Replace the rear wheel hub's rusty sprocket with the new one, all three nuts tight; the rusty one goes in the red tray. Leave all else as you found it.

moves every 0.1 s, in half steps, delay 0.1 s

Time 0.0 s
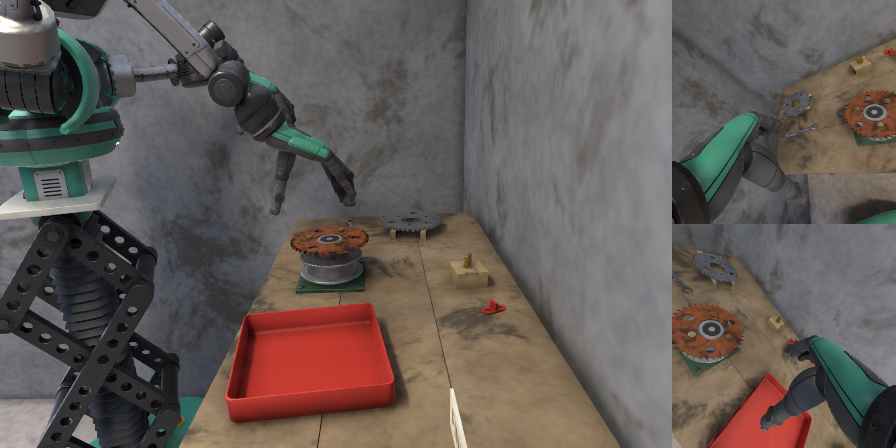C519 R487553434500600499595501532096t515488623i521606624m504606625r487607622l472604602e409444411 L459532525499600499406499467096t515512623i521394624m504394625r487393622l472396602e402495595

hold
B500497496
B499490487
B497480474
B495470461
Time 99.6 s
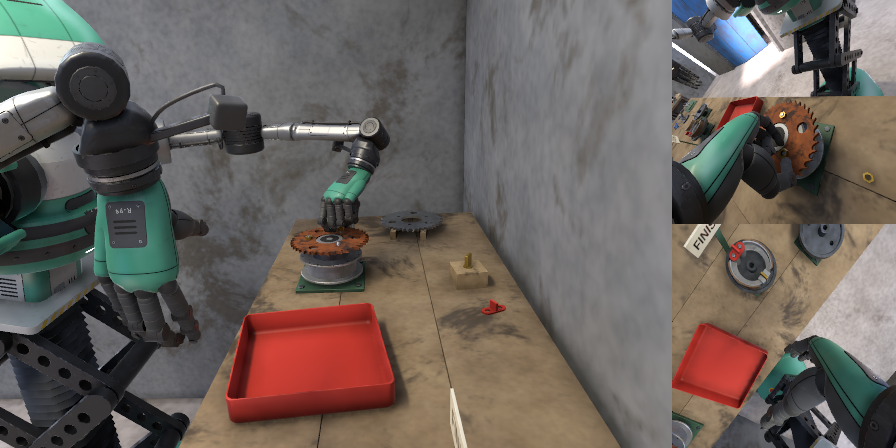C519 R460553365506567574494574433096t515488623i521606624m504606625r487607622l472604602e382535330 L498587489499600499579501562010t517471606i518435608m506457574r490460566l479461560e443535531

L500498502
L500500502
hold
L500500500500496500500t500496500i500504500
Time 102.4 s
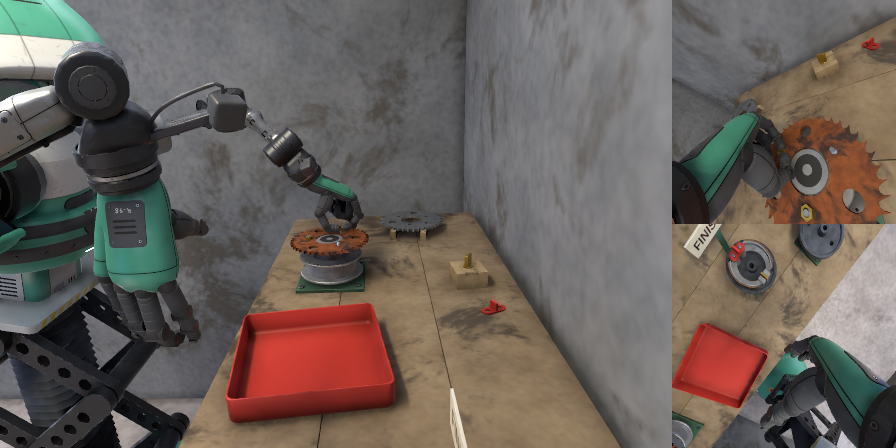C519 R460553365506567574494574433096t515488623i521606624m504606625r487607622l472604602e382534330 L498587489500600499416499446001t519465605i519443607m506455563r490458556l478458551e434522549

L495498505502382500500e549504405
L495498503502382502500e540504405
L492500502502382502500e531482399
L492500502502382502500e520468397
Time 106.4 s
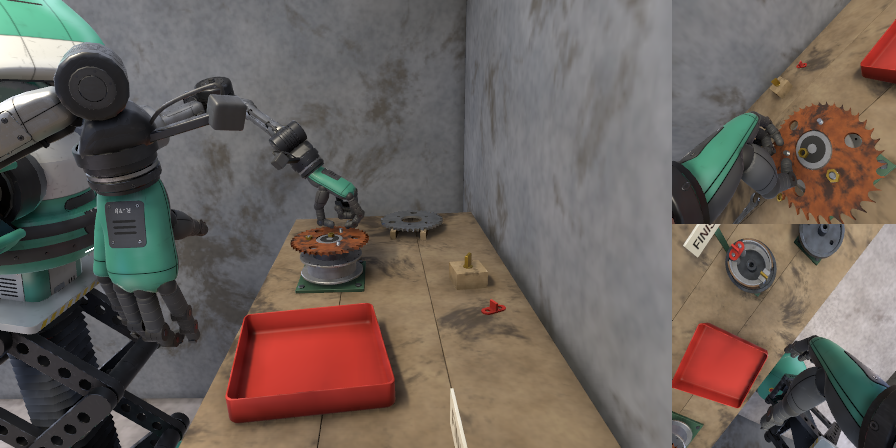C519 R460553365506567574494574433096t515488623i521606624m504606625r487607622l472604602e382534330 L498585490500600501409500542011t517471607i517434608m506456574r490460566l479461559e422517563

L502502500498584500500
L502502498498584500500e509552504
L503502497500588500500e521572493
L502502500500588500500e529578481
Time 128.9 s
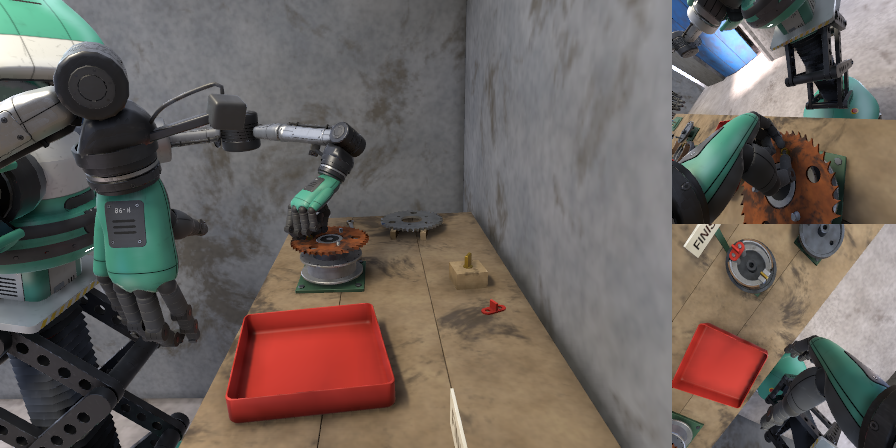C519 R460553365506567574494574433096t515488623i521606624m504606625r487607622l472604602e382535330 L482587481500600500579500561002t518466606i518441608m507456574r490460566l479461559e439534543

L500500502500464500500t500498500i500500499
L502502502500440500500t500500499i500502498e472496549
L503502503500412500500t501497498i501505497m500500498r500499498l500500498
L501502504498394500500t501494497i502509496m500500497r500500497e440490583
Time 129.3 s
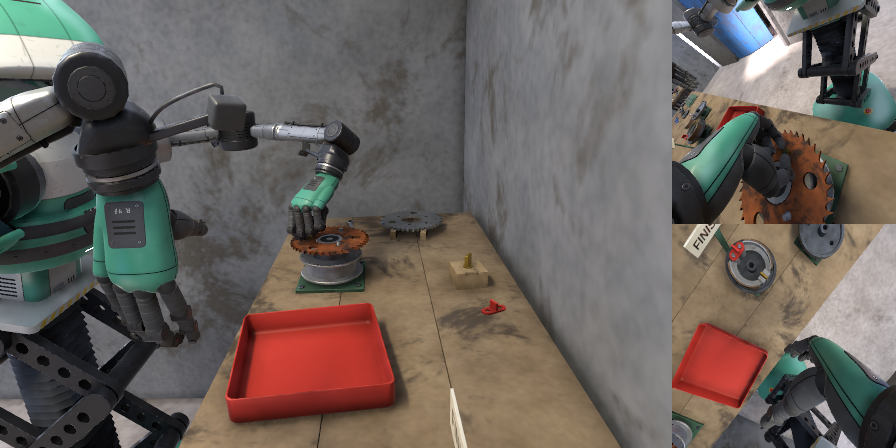C519 R460553365506567574494574433096t515488623i521606624m504606625r487607622l472604602e382534330 L482587481500600501557499582002t518466606i518441608m507456574r490460566l479461559e434534552

L501502504498384500500m500500497r500500497l500500497
L499502504498384500500i501508496m500500497r500500497
L499502504498392500500m500500497r500500497l501499498e446476551
L497502503498402500500m500500497r500500497l501499498
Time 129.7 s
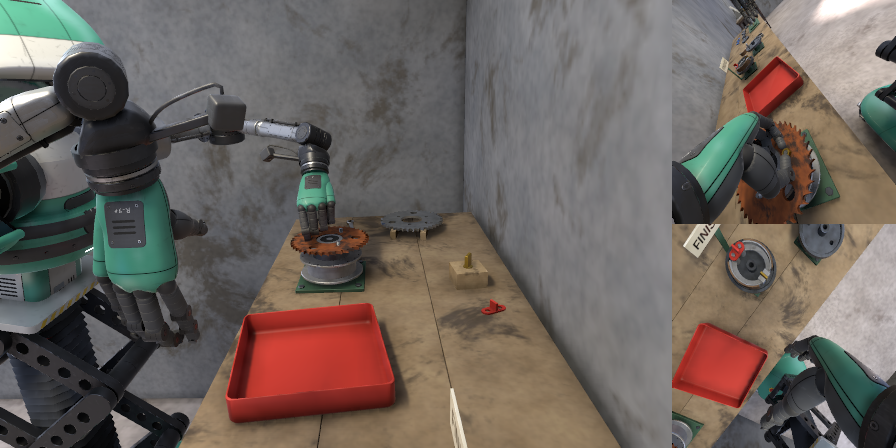C519 R460553365506567574494574433096t515488623i521606624m504606625r487607622l472604602e382535330 L482587482500600501481499598002t518466606i519442608m507456570r490460562l479461556e422530566

L497502503500408500500m500500497r500500497l500499498
L497502503500410500500
L496504501502410500500m500500497r500499497l500500498
L496502501502406500500
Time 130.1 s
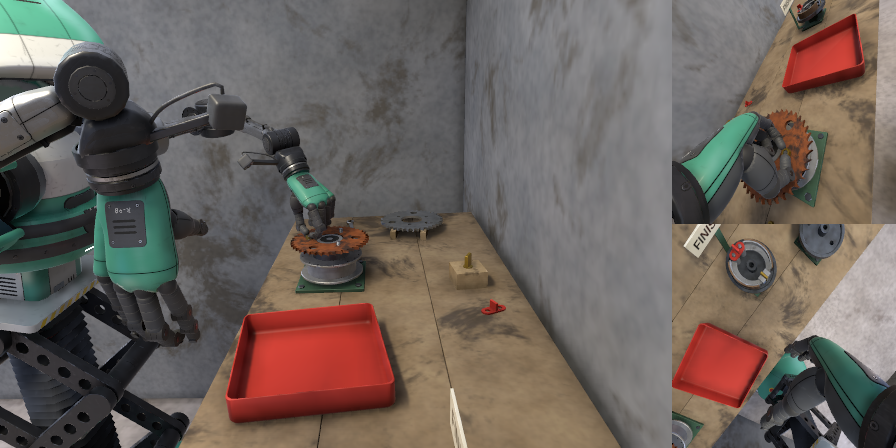C519 R460553365506567574494574433096t515488623i521606624m504606625r487607622l472604602e382534330 L482586482499600500432500573002t518466606i518442608m507456567r490460559l479459554e418527568

L496502501502400500500m500500497l500499498
L496502499500392500500
L496502499502384500500t501493496m500499498r499499499l500499499
L496502499502382500500e570488417
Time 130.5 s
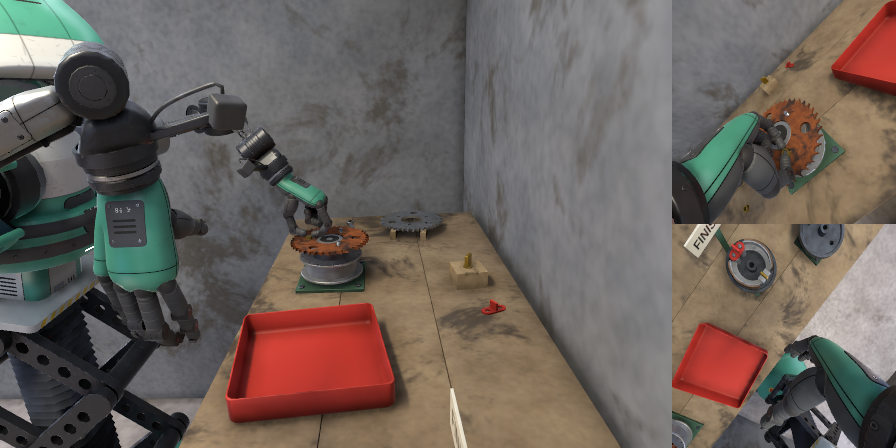C519 R460553365506567574494574433096t515488623i521606624m504606625r487607622l472604602e382534330 L482586482499600499400499503002t518466606i518442608m507456563r490459557l478459552e426525560

L496502499502382500500
L497500497502380500500r500498499l500500499e563496398
L497500497504380501500e552476394
L497500497504380501500e538452393
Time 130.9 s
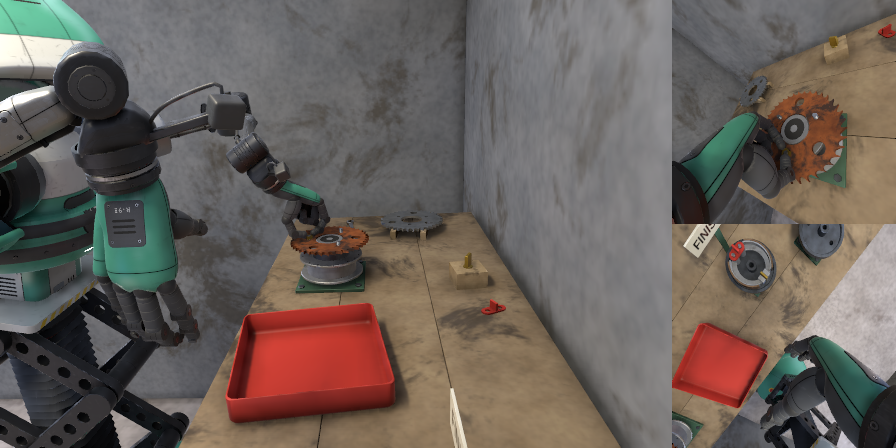C519 R460553365506567574494574433096t515488623i521606624m504606625r487607622l472604602e382535330 L481586482500600499430499428002t518466606i518442608m507455563r490457556l478458551e438523542

L499500496502382500500e524438394
L500500498502390500500e512442407
L502500498502408500500e506458427
L502500500500436500500e505480456
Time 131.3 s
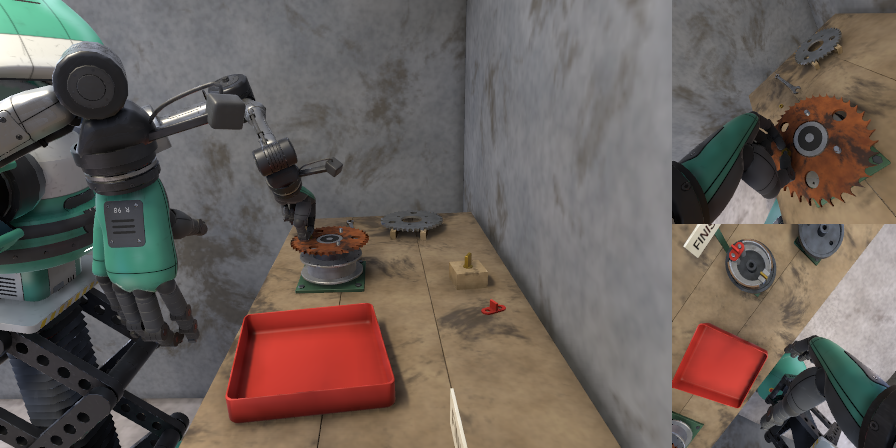C519 R460553365506567574494574433096t515488623i521606624m504606625r487607622l472604602e382534330 L480586481500600500501500400002t518466606i518442608m507455563r490457556l478458551e441512524

L502500500500468500500
hold
hold
hold
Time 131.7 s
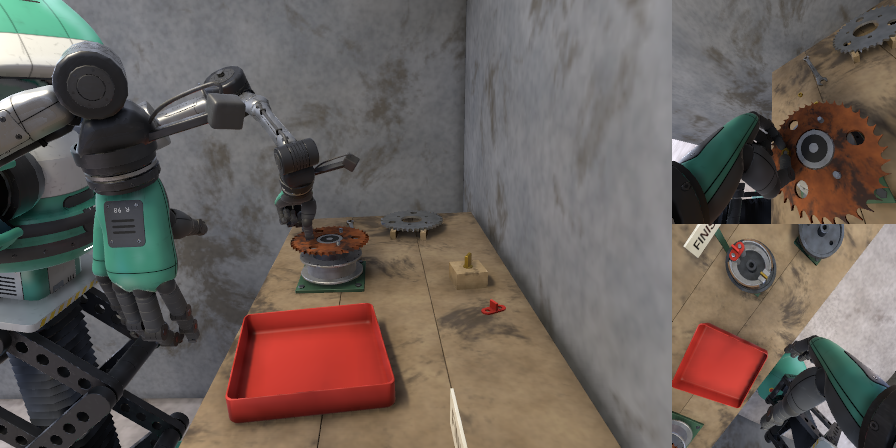C519 R460553365506567574494574433096t515488623i521606624m504606625r487607622l472604602e381534330 L480586481500600500521500402002t518466606i518442608m507455563r490457556l478458551e441511522

L502500502500502502500t500497498i501504498
L502500502500508502500t500501500i500501500
L502500502500526500500i500499500
L500500502500550500500t500502500i499498500
L501500504500580500500t500503501i499497500e483474534
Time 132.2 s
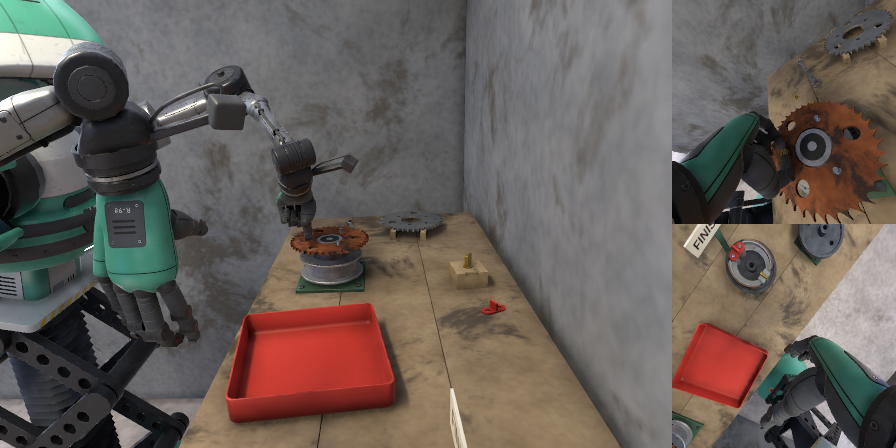C519 R460553365506567574494574433096t515488623i521606624m504606625r487607622l472604602e381534330 L481587481500600500504500400004t518467606i518441608m507455563r490457556l478458551e441510524

L501500504500606502500t500503500i500497500
L501498504502618502500t500503500i500495500m500501505r500502504l501501504e468468567
L500496502500622500500
L500500502500622500500m500500506r500501504l500501503e455488592
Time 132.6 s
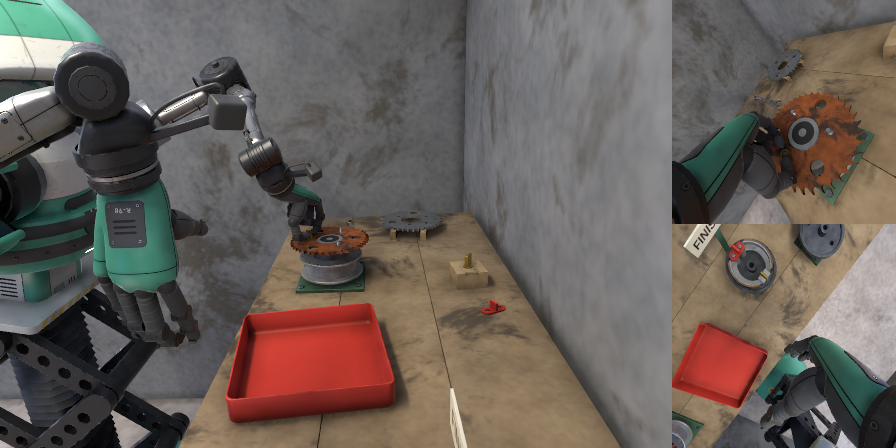C519 R460553365506567574494574433096t515488623i521606624m504606625r487607622l472604602e382534330 L481586482500600500432500426009t518471606i518436608m507456566r490458559l478459554e435504536

L500502502500622500500m500500506r500500503l500500503
L504502499500622500500m500500505r500500504l500500503e446538610
L504500499498620500500m500500504l500500502
L504500501498610500500l500500502
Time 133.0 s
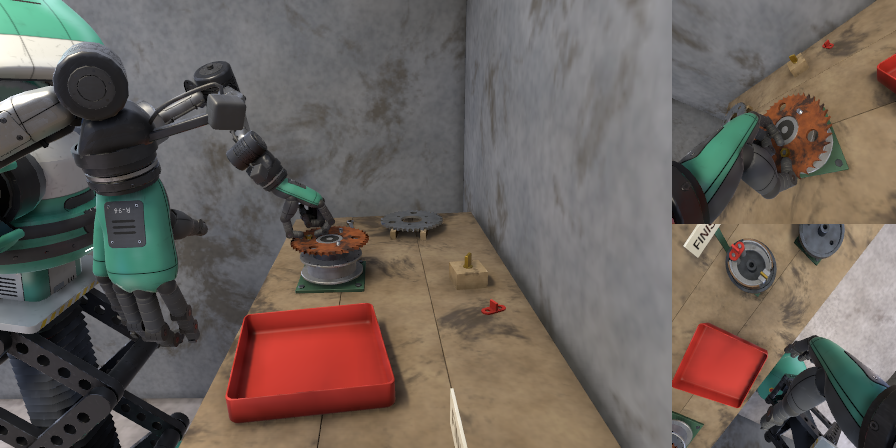C519 R460553365506567574494574433096t515488623i521606624m504606625r487607622l472604602e382535330 L481587482499600501400499503010t518471606i518435608m507456573r490459563l478460557e425510557

L502498502498600500500r500500502e457526555
L502500502498592500500
L504500499498586500500
L506500499498580500500m500500501r500501501l501501501e498542517
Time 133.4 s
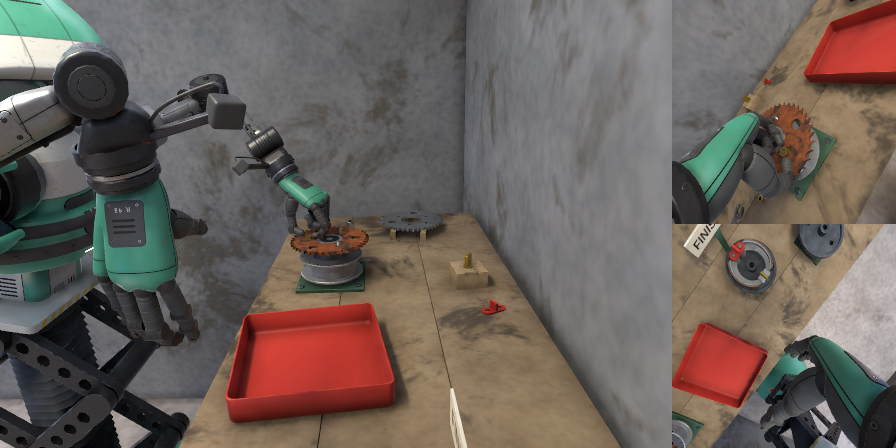C519 R460553365506567574494574433096t515488623i521606624m504606625r487607622l472604602e382535330 L481587482500600501423499564010t518471606i518435608m507456574r490459565l478460558e418515565

Re498498500 L504500499498580500500e509564512
L502500500498584500500r500501501e515576505
L500500498498590500500e526576490
L500500498500600500500l500500501
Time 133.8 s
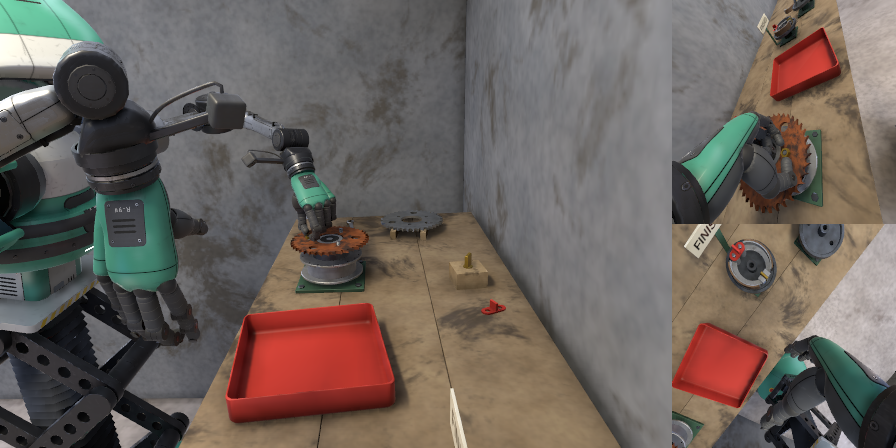C519 R460553365506567574494574433096t515488623i521606624m504606625r487607622l472604602e382534330 L482587482500600500463500593010t518471606i518435608m507456574r490460566l479461559e420524567

L500500498500612500500
L501498496500620500500
L497500497500622500500e568512411
L497498497500612500500
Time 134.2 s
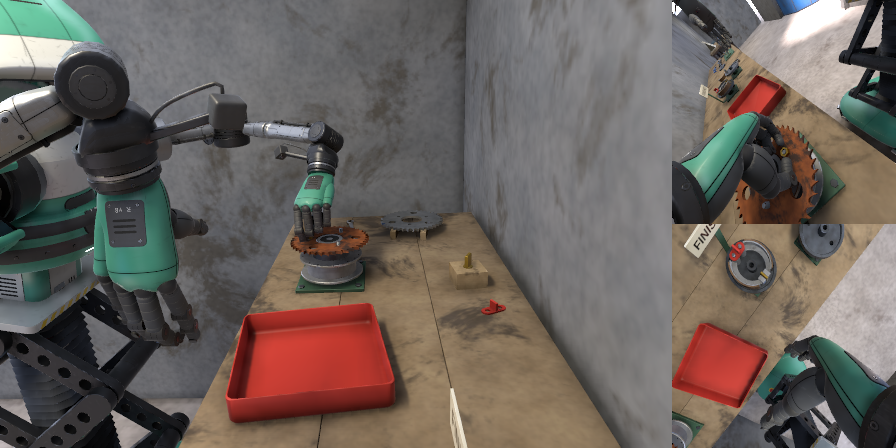C519 R460553365506567574494574433096t515488623i521606624m504606625r487607622l472604602e382535330 L482587481500600500548500588010t518471606i518435608m507456574r490460566l478461560e433534553

L498498498502594500500
L498500498502562500500
L500500500502528500500
hold
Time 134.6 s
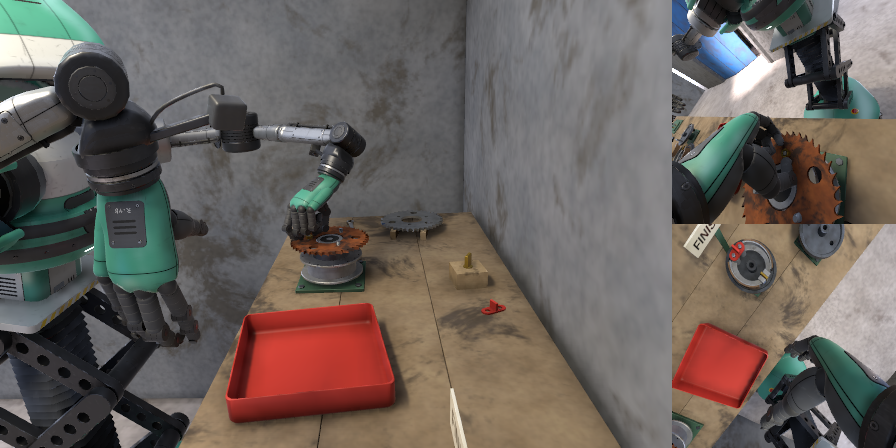C519 R460553365506567574494574433096t515488623i521606624m504606625r487607622l472604602e382534330 L481587481499600499582501557010t518471606i518435608m507456574r490460566l478461560e439535542

hold
hold
L500498500502496498500t500497501i500504500
L500500500500494498500t499495501i500505500
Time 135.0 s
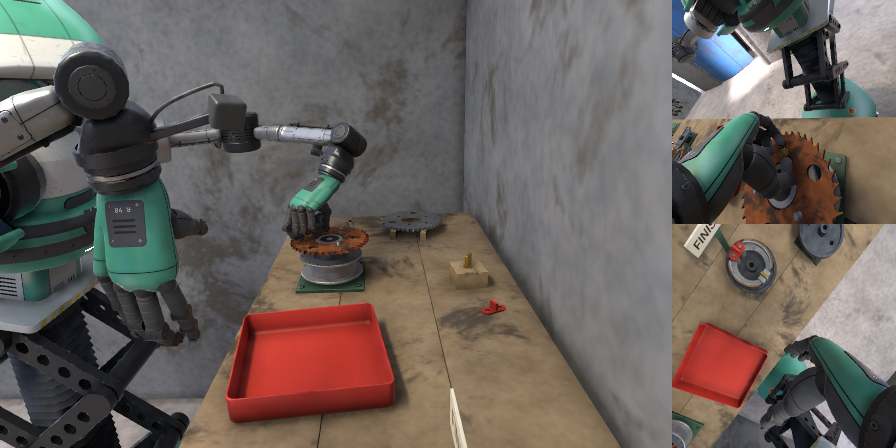C519 R460553365506567574494574433096t515488623i521606624m504606625r487607622l472604602e382534330 L481587481500600500582500557009t518470606i518436608m507456574r490460566l478461560e439535542

L500500502500492500500i500505500
L500500502500492500500t500497500i501505500e497494507
L500498500500490500500i500505500e497492507
L500498500500484500500t500498500i500501500
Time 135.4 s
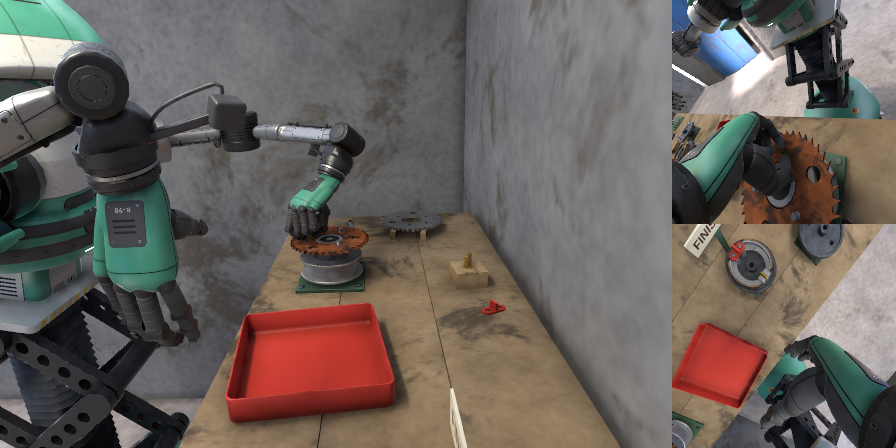C519 R460553365506567574494574433096t515488623i521606624m504606625r487607622l472604602e382535330 L482587481500600500579500562002t518466607i518441609m507456574r490460566l478461560e439534543

L500500502500464500500t500501499i500502498
L500502502500440500500t500498498i501505497m500500498r500500498l501500498
L501502504500414500500t501499498i501504498m500500497r500500497e456496571
L503500503500394500500t501497498i501506498m500500497l501500497
